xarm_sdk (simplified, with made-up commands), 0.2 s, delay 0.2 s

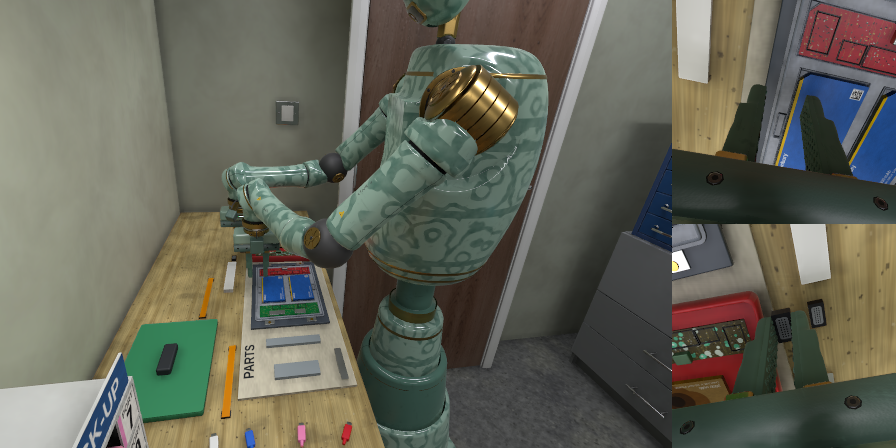R 495 -141 53, 0 0 -100, 97 23 0, 13. L 417 -8 52, 0 -1 -100, -97 -23 0, 28. Base. Camera 215 784 549, 1 -92 -40, -100 -3 6
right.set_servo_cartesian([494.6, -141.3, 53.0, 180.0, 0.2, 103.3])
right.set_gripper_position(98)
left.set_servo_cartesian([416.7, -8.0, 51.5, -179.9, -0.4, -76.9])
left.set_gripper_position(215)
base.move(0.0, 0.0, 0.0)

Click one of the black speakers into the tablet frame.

right.set_servo_cartesian([438.1, -85.3, 57.5, 180.3, 0.0, 103.4])
right.set_gripper_position(53)
left.set_servo_cartesian([485.3, 82.0, 41.2, -179.8, -0.3, -76.9])
base.move(0.1, -0.1, 0.0)
